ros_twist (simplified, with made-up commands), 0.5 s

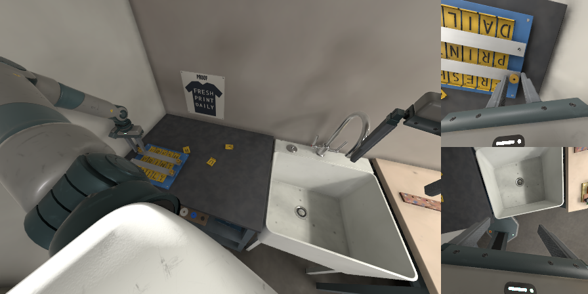R 504 -138 416, 0 0 -100, 0 -100 0, 128. L 256 779 47, 0 0 -100, -64 77 0, 35. Base. Head 39 48. Camera 115 52 705, 52 42 -75, 63 -78 0

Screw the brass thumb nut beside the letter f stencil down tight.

right_twist: {linear: {x: 0.000, y: 0.000, z: 0.000}, angular: {x: 0.00, y: 0.00, z: 0.00}}
right_gripper: {position: 0.128}
left_twist: {linear: {x: 0.000, y: 0.000, z: 0.001}, angular: {x: -0.01, y: 0.01, z: 1.96}}
left_gripper: {position: 0.035}
cmd_vel: {linear: {x: 0.000, y: 0.000}, angular: {z: 0.000}}
head: {pan: 0.00, tilt: 0.00}
